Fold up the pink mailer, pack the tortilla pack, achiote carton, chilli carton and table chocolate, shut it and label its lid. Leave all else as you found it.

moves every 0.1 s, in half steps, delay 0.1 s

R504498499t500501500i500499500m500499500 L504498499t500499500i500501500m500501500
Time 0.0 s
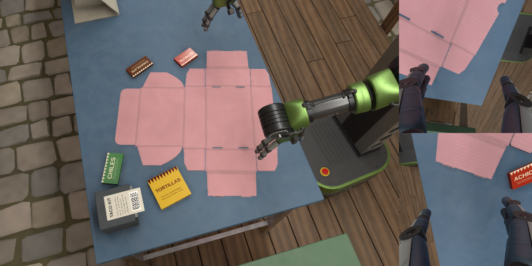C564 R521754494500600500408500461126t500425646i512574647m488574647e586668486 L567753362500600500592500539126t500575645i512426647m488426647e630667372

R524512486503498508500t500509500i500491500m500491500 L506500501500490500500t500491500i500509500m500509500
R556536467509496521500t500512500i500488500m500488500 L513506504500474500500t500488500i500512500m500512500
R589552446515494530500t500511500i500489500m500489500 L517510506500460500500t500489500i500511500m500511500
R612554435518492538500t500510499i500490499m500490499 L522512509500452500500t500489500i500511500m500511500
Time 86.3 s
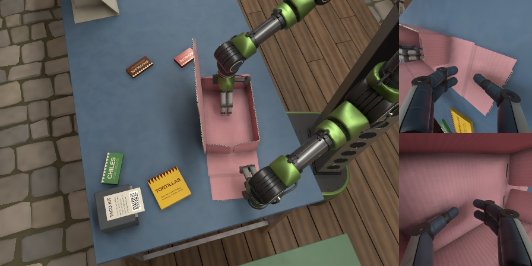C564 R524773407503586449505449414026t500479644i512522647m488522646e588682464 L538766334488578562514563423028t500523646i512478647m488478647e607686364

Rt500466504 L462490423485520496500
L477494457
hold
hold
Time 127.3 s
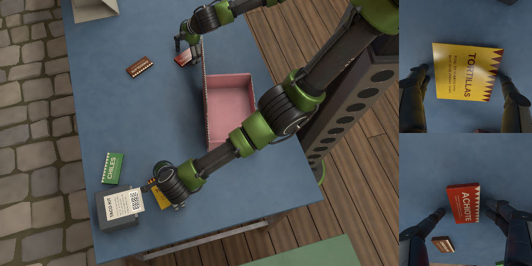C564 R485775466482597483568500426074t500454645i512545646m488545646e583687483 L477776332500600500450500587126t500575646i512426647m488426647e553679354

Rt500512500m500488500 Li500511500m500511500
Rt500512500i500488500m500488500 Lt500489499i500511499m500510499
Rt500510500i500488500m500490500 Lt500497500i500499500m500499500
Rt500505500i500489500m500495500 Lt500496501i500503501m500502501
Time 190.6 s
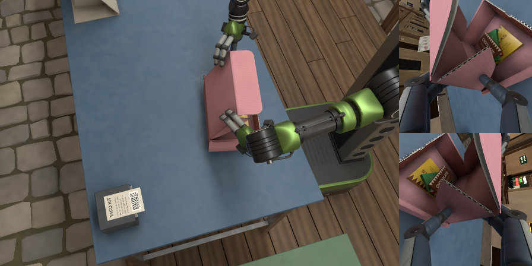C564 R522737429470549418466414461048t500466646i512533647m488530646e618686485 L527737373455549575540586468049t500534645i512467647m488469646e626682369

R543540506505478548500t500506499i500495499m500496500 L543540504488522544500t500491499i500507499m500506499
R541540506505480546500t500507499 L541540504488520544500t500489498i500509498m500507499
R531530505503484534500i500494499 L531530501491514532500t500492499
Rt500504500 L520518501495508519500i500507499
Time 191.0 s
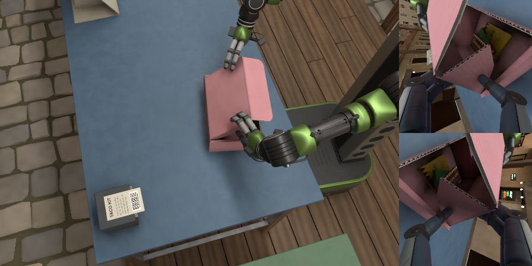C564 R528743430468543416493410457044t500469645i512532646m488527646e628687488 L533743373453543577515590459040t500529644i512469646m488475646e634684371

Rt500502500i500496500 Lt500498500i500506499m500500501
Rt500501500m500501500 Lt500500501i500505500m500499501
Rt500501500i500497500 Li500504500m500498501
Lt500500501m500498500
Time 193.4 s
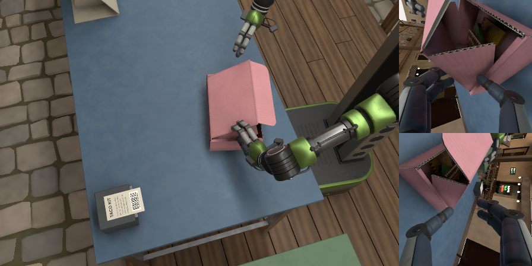C564 R534735442458543420491411456042t500469646i512529647m488529647e641686489 L533749370451538578520592468043t500529645i512466647m488472646e630683368

hold
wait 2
L500504502
R502496500500502500500 L501506504
R515482492501514496500
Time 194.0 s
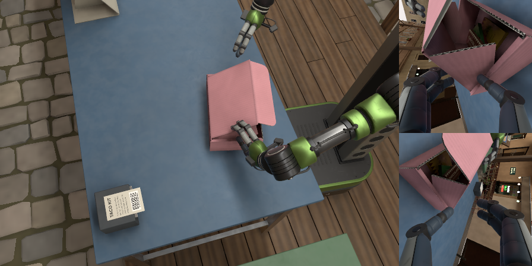C564 R534735442458543420491411456042t500469646i512529647m488529647e641686490 L533749370451538578520592468043t500529645i512466647m488472646e630683368

R528464484503528493500
R541454474502540490500
R544452471502546490500
R544458467502548490500
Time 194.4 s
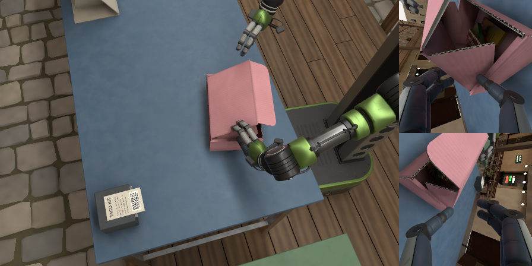C564 R538729438447547430478412457042t500469646i512529647m488529647e648685493 L533749370451538578520592468043t500528645i512465647m488472646e629683368

R541466465502548490500
R539474464502546490500
R537480462500546488500
R536488458500548488500
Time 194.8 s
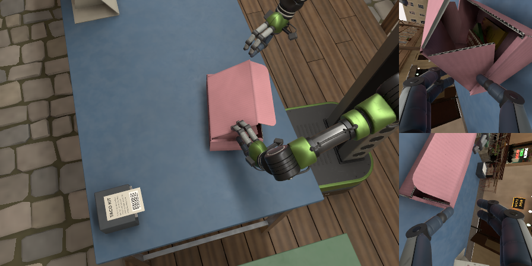C564 R544725433433552447463415463042t500469646i512529647m488529647e650685498 L533749370451538578520592468043t500528645i512465647m488472646e629683368

R536494454500548488500
R533500449502548488500
R532504445502548488500
R529506437502548488500
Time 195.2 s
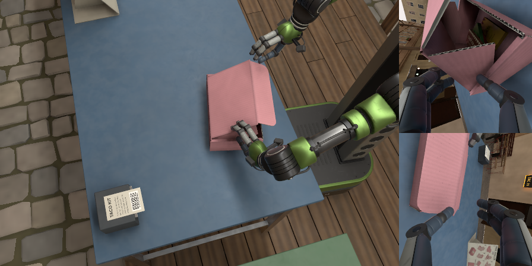C564 R549725426425557466449418474042t500469646i512529647m488529647e644685499 L533749370451538578520592468043t500528645i512465647m488472646e629683368

R528508431500548488500
R527506423500546488500
R527504421500544488500
R519500440500532490500
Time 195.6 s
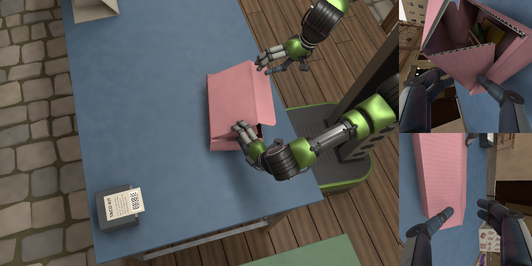C564 R553726414423562486439422489042t500469646i512529647m488529647e634687491 L533750370451538578521592468043t500528645i512465647m488472646e629683368

R513498466
R506498487
hold
hold
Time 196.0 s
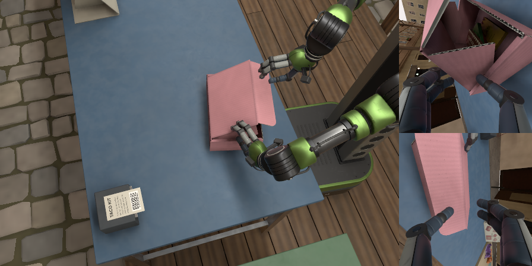C564 R555726410424564493436423493042t500469646i512529647m488529647e631687486 L533750370451538578520592468042t500528645i512465647m488472646e629683368

hold
R496536501500504500500t500498500i500502500m500502500 L501506504
R491568497500506500500 L501510504
R483578496499506496500
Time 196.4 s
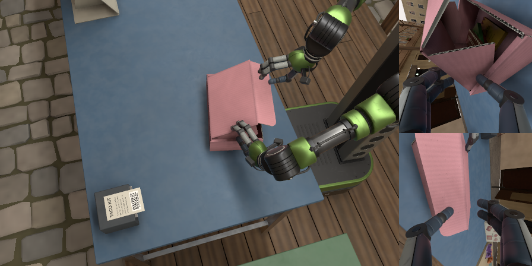C564 R554730410424564494436424494045t500468646i512530647m488530647e630687485 L533750370451538578520592468042t500527645i512465647m488472646e629683368

R473566498499504492500 L501510504
R465548499500502490500
R461536498500500488500
R460526500500500490500
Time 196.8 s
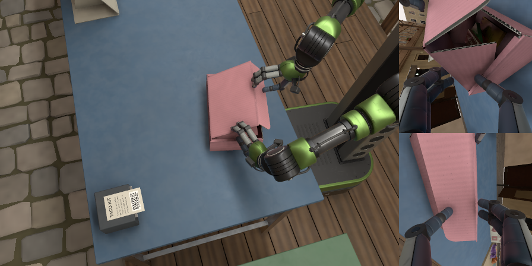C564 R550739409427568495432427495046t500468646i512531647m488531647e628686482 L533750370451538578520592468038t500524644i512467647m488472646e629682368

R460518500501500492500
R470514501501500494500
R478514499501500494500
R490520501499500492500
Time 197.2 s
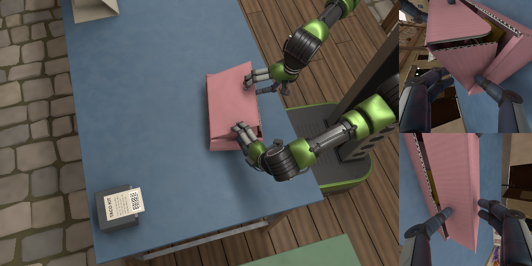C564 R545742409430571496429430495046t500467646i512531647m488531647e624686478 L533751370451538578520592468037t500524644i512468647m488472646e629682368

R500530502499500490500t500501500
R506534501500500490500 Lt500508501i500501500m500498500
R510532502500500490500 Lt500509501i500499500m500497500
R510524500501500492500 Lt500511502
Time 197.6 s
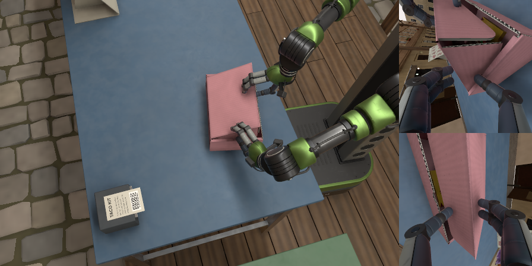C564 R545747409434575496425434495046t500468645i512531647m488531647e623686477 L533751370451538578520592467037t500524644i512470647m488470646e629682368

Lt500512502
Lt500514502
Lt500515502
R500502502 Lt500516502
Lt500517503
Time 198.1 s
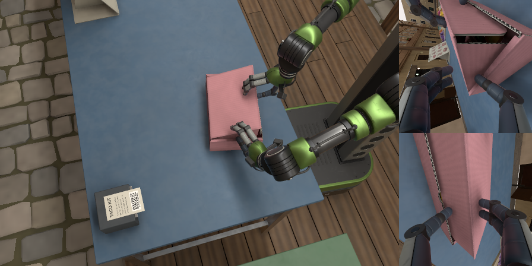C564 R546748409436577496424436495048t500467646i512532647m488532647e623685476 L533750370451538578520592467040t500526644i512469647m488469646e629682368

R502500502t500500499i500500499m500500499 L503506504t500518503
R512500502500500502500 Lt500519503
R525500504499498504500 Lt500520502
R529506504500498502500 Lt500521502
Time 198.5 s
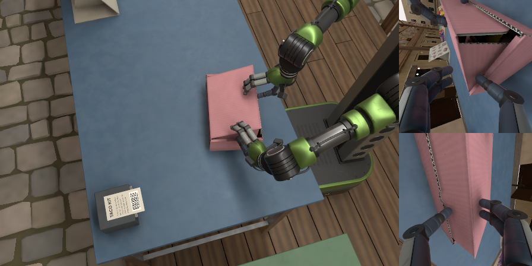C564 R547748409435576496424435495050t500467645i512533646m488533646e623686477 L533750370451538578520592468041t500527645i512469647m488469646e629682368

R527516504499500496500t500499501i500499500m500499501 L503506504t500522502
R523526505500500490500 L502496502500504500500t500523502
R523536505502500486500i500496500m500496500 L502484498500506500500t500523501
R521542503502500484500i500495500 L502480484t500522501
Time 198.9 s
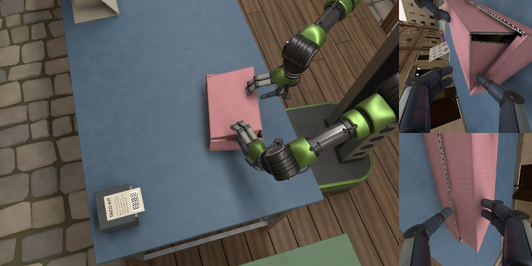C564 R551752409438578496422438495053t500466646i512536647m488536647e624686478 L532749370452538579520592467046t500532646i512469647m488469646e629682368

R521542503502500484500m500494499 L503478465t500520500
R516536502500500486500i500495500 L506478445t500515500
R512528502500500488500i500495500m500495500 L508476430t500509499
R509522503 L508474420t500489500
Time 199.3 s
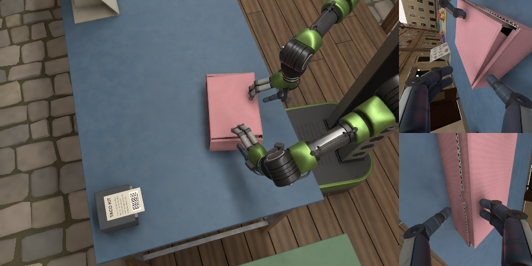C564 R553758410444583496417444494050t500466646i512533647m488533647e623686477 L533745363453538579520592467064t500550646i512469647m488469646e628682365

R507516503501500494500 L508476422t500483499
R504512501i500497499m500497499 L506480443
Ri500498499m500498499 Lt500492499
R502502502 L502494490
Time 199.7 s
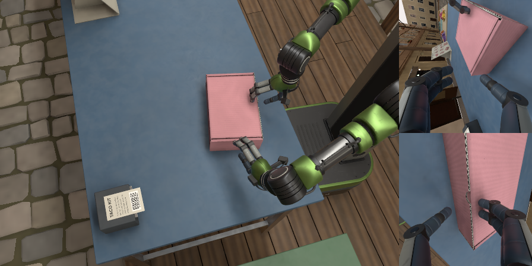C564 R554760410446584497416446494048t500466646i512531646m488531646e622685476 L534742352453538580519592467048t500534645i512469647m488469646e625680361

Ri500499500m500499500
Rm500499500
Ri500499500m500501500
Ri500501500
hold
Rm500501500
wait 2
L500500502
Ri500501500m500501500
hold
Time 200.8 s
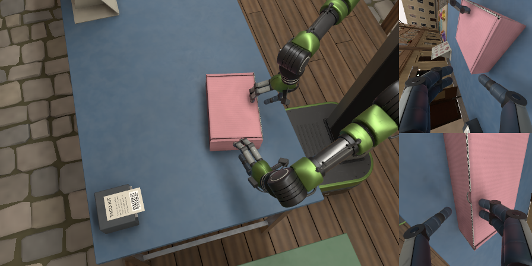C564 R554760410447584497416446494049t500466646i512532646m488532646e622685476 L534742352453538579520592467047t500533645i512469647m488469646e625680360

hold
R504482501
R509464503
R519448503
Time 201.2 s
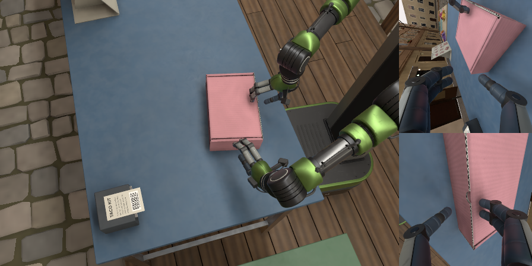C564 R554758410447584497416446494050t500466646i512533646m488533646e623686477 L533742352453538579520592467047t500533645i512469647m488469646e625680360

R525440504
R521434503
R512428502
R507424503
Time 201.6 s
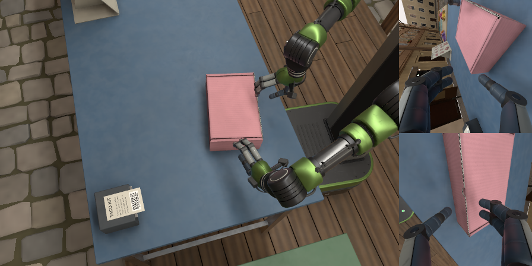C564 R557748410447584496416446494050t500466646i512533646m488533646e625686479 L534742352453538580519592467047t500533645i512469647m488469646e625680360

R502426502
R502446502
hold
hold
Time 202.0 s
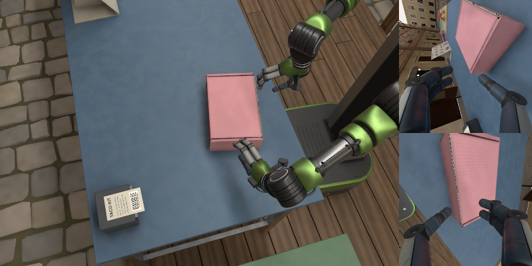C564 R558739410447585496416447494050t500466646i512533646m488533646e625686479 L533742352453538579519592467047t500533645i512469647m488469646e625680360

R500494502
hold
hold
hold
B505499501
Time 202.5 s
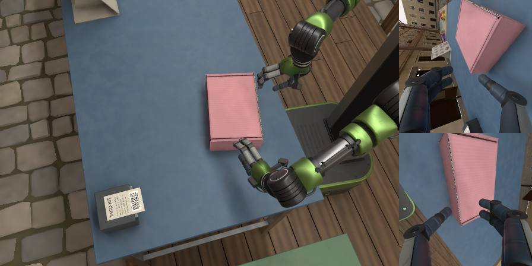C564 R558738410447584497416447494050t500466646i512533646m488533646e625686479 L533742352453538579519592467047t500533645i512469647m488469646e625680360

B513498502
B523498502
B531497503
B539495504
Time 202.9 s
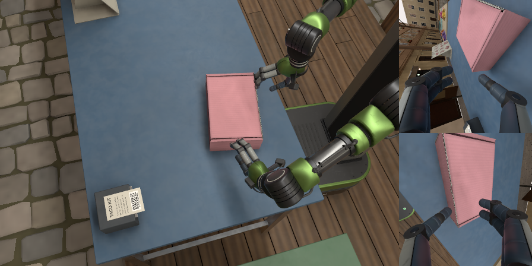C564 R552738409446584496416446493050t500466646i512533646m488533646e616686478 L528742351452538579519592467047t500533645i512469647m488469646e616680359

B545494505
B550495506
L501498504 B553494506
B554494506
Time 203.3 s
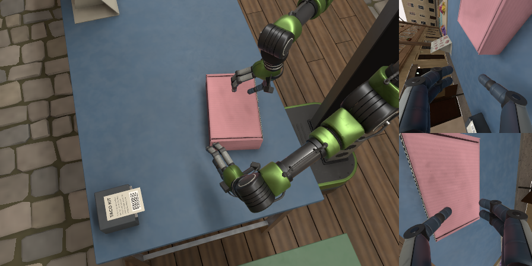C564 R531738405447585495416447492050t500466646i512533646m488533646e594686475 L508742347451538578520592468047t500533645i512469647m488469646e596680356

B554494506
B552494506
B549494505
B544495505
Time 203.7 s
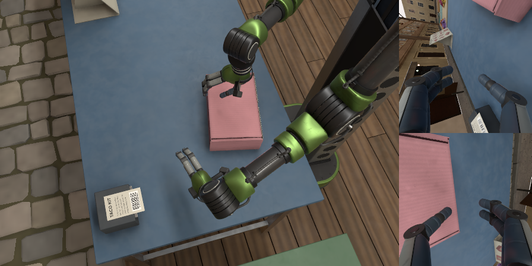C564 R508738401447585495416447491050t500466646i512533646m488533646e570686472 L486743342450538578521592468047t500533645i512469647m488469646e575680354

B537496504
B529497503
B521498502
B512499502
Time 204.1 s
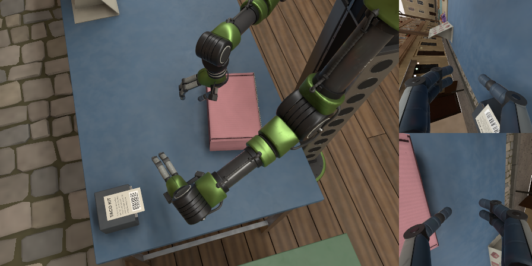C564 R493739398447585494416447490050t500466646i512533646m488533646e557686470 L472743339449538577521592468047t500533645i512469647m488469646e563680352

hold
hold
hold
hold
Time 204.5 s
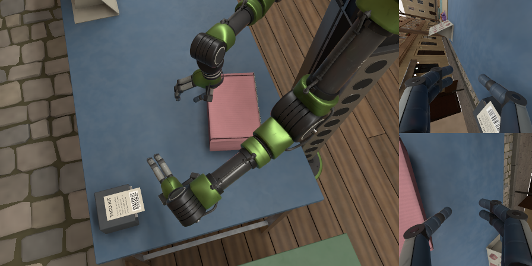C564 R492738397447584494416446489050t500466646i512533646m488533646e556686470 L471742338449538577521592468047t500533645i512469647m488469646e562680351

hold
L499504496500484502500t500497500i500503500m500503500
L502508490503468506500t500495500i500505500m500505500
L508510487503456508500i500505500
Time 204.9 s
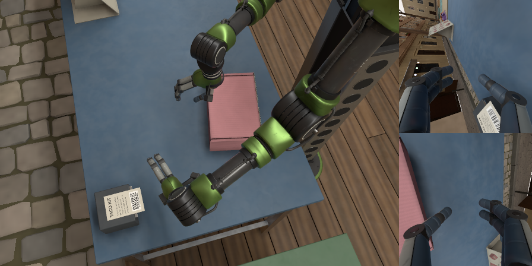C564 R491738397447585494416447489050t500466646i512533646m488533646e555686470 L470743337446538575522593469044t500531645i512470647m488470646e564681352

L508508485503450510500t500495500i500505500m500505500
R505498503 L508508485503450510500t500499500i500501500m500500501
L506510483503448510500t500494499i500505499m500504499
L503512481503448510500t500498500i500502500m500502500
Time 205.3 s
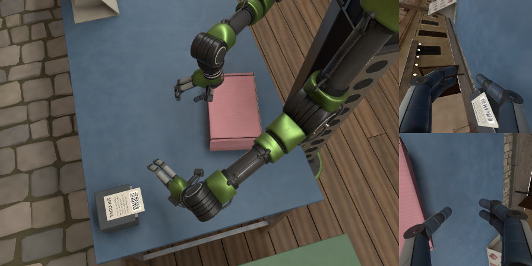C564 R492738397447584494416446489050t500466646i512533646m488533646e555686470 L471744334426534559525594477035t500527645i512475647m488474647e573684359

L501512482503448510500t500495499i500504499m500505499
L504512483501448510500t500500501i500500501m500501501
L504512485501448510500
L506512485503448510500
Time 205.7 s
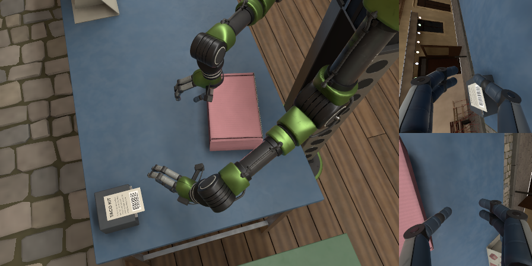C564 R491738397447585494416447489050t500466646i512533646m488533646e555686470 L470747331411529536525596486029t500523645i512478646m488477647e580686365

L504510485503448510500
L502512486503448510500
L502512484503448510500
L502512484503450510500
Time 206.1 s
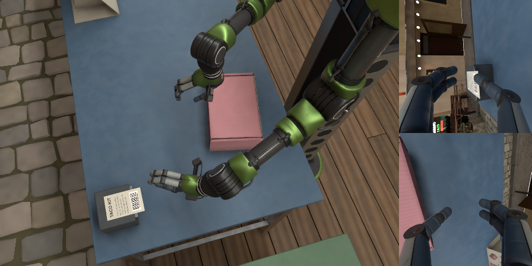C564 R492738397447584494416446489050t500466646i512533646m488533646e555686470 L470749327403524510524597495030t500524646i512477647m488477647e586687370

L502510484503450510500
L502512484503448508500
L500510486503450508500
L501506492501464506500
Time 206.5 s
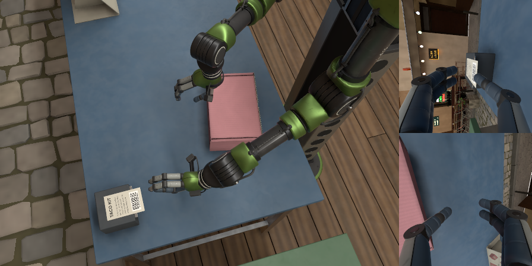C564 R492738397447584494416446489050t500466646i512533646m488533646e555686470 L470751323404520483520598503030t500524646i512477647m488477647e589687372

L501502496
hold
hold
hold
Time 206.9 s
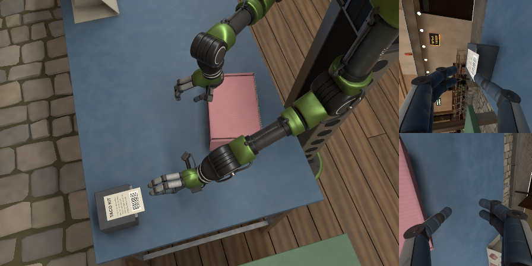C564 R492738397447584494416447489050t500466646i512533646m488533646e555686470 L470751322406518471517598505030t500524646i512477647m488477647e589687372

hold
L485534496
L468566489
L455564484
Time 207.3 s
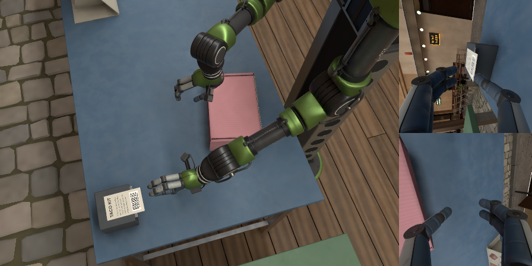C564 R492738397447584494416446489050t500466646i512533646m488533646e555686470 L468756322406518471517598505030t500524646i512477647m488477647e585687370

L451540483
L451516485
L454504489
L469498493
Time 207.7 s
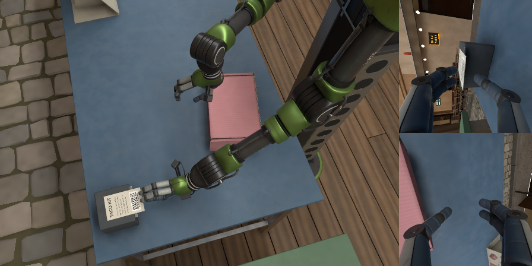C564 R491738397447585494416447489050t500466646i512533646m488533646e555686470 L460761319406517471517598505030t500524646i512477647m488477647e574685365

hold
hold
L498498500
hold
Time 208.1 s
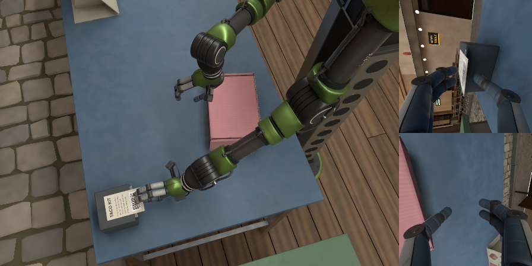C564 R492738397447584494416446489050t500466646i512533646m488533646e555686470 L458761318406518471517598505030t500524646i512477647m488477647e572685364

hold
Lt500495500i500505500m500505500
Lt500494500i500506500m500506500
Lt500494500i500506500m500506500
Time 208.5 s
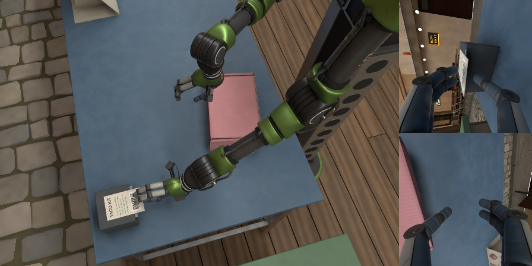C564 R492738397447584494416447489050t500466646i512533646m488533646e555686470 L458761318406518471517598505023t500521646i512480647m488480647e572685364

Lt500494500i500506500m500506500
Lt500494500i500506500m500506500
Lt500494500i500506500m500506500
Lt500494499i500507499m500507499
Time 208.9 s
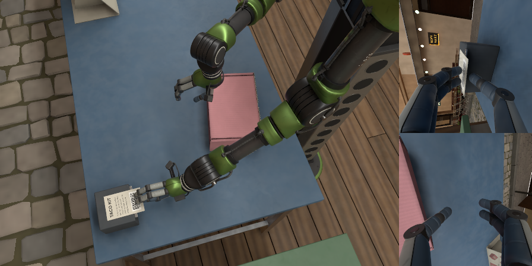C564 R492738397447584494416446489050t500466646i512533646m488533646e555686470 L458761318406518471517598505009t500513646i512487647m488487647e572685364

Lt500494499i500507499m500507499
Lt500495500i500506500m500506500
Lt500496500i500502500m500505500
L502498502t500499499i500502499m500502499
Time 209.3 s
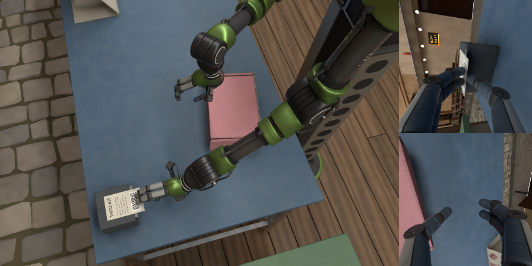C564 R492738397447584494416446489050t500466646i512533646m488533646e555686470 L458761318406518471517598505000t500508646i512492647m488492648e572685364

L500490502t500496497i500504497m500504497
L498478502t500492495i500507496m500506496
L496460501m500506497
L496444501i500506498
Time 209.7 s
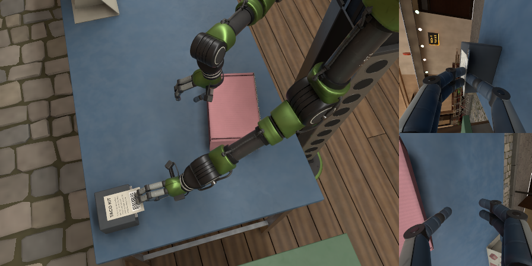C564 R491738397447585494416447489050t500466646i512533646m488533646e555686470 L457758318406518471517598505000t500507644i512493646m488493646e573685365

L498426502t500493497
L502410502
L511396504m500506498
L517392506
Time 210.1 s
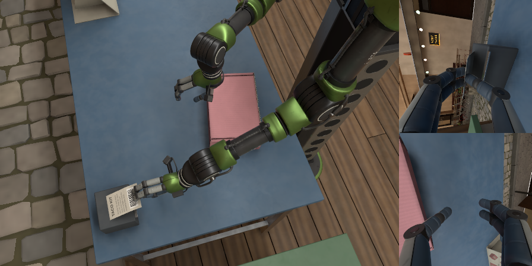C564 R492738397447584494416446489050t500466646i512533646m488533646e555686470 L457746318406518471517598505000t500507644i512493646m488493646e579686368

L517418506
L513452504
L507480503500500502500
hold
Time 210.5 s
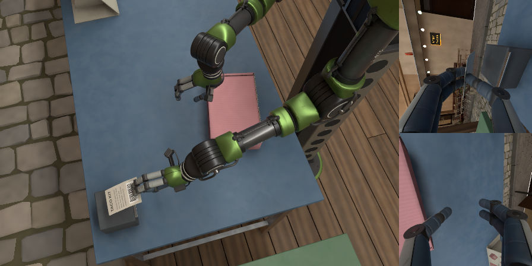C564 R492738397447584494416446489050t500466646i512533646m488533646e555686470 L459736319406518471517598505000t500507644i512493646m488494646e584687370

hold
hold
L523498531500498500500
L544500562500496500500
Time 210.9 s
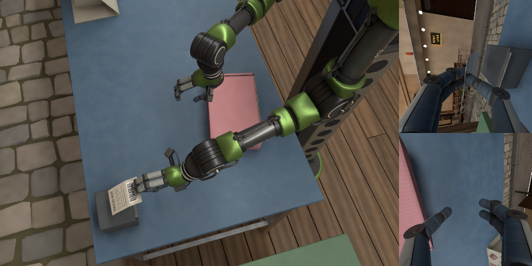C564 R492738397447584494416447489050t500466646i512533646m488533646e555686470 L460736319406518471517598506000t500507644i512493646m488494646e585687370

L563502586500494500500
L571502595498492502500
L571502597498492502500
L571502597500494502500
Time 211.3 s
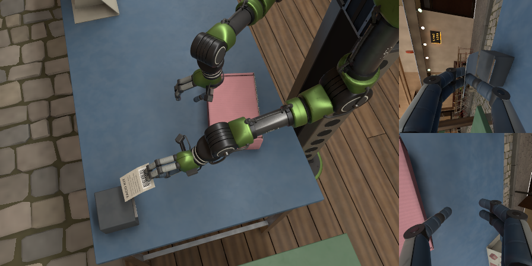C564 R492738397447584494416446489050t500466646i512533646m488533646e555686470 L470736333407518467517598506000t500507644i512493646m488494646e598686375

L571502597500494502500
L568502591500494500500
L550502565
L528500538
